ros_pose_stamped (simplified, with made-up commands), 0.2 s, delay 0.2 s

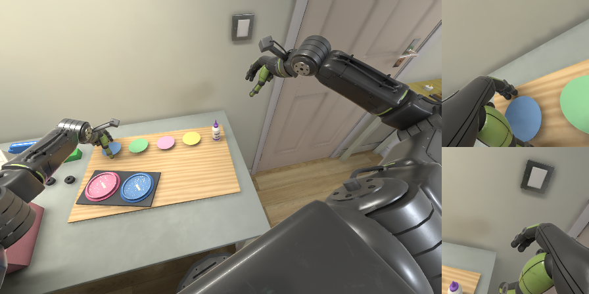R 504 -399 273, 35 28 -89, 86 -48 19, 60, tips 15 9 125, 24 84 126, 6 84 125, -10 40 66, -22 39 60. L 720 138 32, -1 0 -100, -100 3 1, 87, tips 15 4 124, 24 -97 126, 6 -98 126, -10 -40 66, -21 -39 60. Base. Camera 90 -41 589, 55 -32 -77, -50 -87 0
right_pose: {position: {x: 0.5043, y: -0.3995, z: 0.2729}, orientation: {x: -0.827, y: -0.511, z: -0.232, w: 0.029}}
right_gripper: {position: 0.0604}
right_thumb: {thumb_x: 0.0146, thumb_y: 0.0089, thumb_z: 0.1246}
right_index: {index_x: 0.0237, index_y: 0.0842, index_z: 0.1256}
right_middle: {middle_x: 0.0062, middle_y: 0.0844, middle_z: 0.1252}
right_ring: {ring_x: -0.0100, ring_y: 0.0402, ring_z: 0.0660}
right_little: {little_x: -0.0217, little_y: 0.0387, little_z: 0.0598}
left_pose: {position: {x: 0.7204, y: 0.1380, z: 0.0322}, orientation: {x: 0.697, y: -0.717, z: -0.005, w: 0.003}}
left_gripper: {position: 0.0867}
left_thumb: {thumb_x: 0.0150, thumb_y: 0.0042, thumb_z: 0.1243}
left_index: {index_x: 0.0237, index_y: -0.0974, index_z: 0.1258}
left_middle: {middle_x: 0.0062, middle_y: -0.0977, middle_z: 0.1255}
left_ring: {ring_x: -0.0099, ring_y: -0.0401, ring_z: 0.0659}
left_little: {little_x: -0.0212, little_y: -0.0389, little_z: 0.0597}
base: {forward: 0.0000, left: 0.0000, turn_left: 0.000}

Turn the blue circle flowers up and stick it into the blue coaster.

right_pose: {position: {x: 0.5043, y: -0.3994, z: 0.2729}, orientation: {x: -0.827, y: -0.511, z: -0.232, w: 0.029}}
right_gripper: {position: 0.0599}
right_thumb: {thumb_x: 0.0147, thumb_y: 0.0090, thumb_z: 0.1247}
right_index: {index_x: 0.0236, index_y: 0.0847, index_z: 0.1254}
right_middle: {middle_x: 0.0061, middle_y: 0.0848, middle_z: 0.1251}
right_ring: {ring_x: -0.0100, ring_y: 0.0403, ring_z: 0.0658}
right_little: {little_x: -0.0214, little_y: 0.0386, little_z: 0.0598}
left_pose: {position: {x: 0.7205, y: 0.1379, z: 0.0264}, orientation: {x: 0.697, y: -0.717, z: -0.005, w: 0.002}}
left_thumb: {thumb_x: 0.0151, thumb_y: 0.0044, thumb_z: 0.1249}
left_index: {index_x: 0.0236, index_y: -0.0976, index_z: 0.1257}
left_middle: {middle_x: 0.0062, middle_y: -0.0977, middle_z: 0.1250}
left_ring: {ring_x: -0.0099, ring_y: -0.0401, ring_z: 0.0662}
left_little: {little_x: -0.0206, little_y: -0.0389, little_z: 0.0592}
base: {forward: 0.0000, left: 0.0001, turn_left: 0.000}
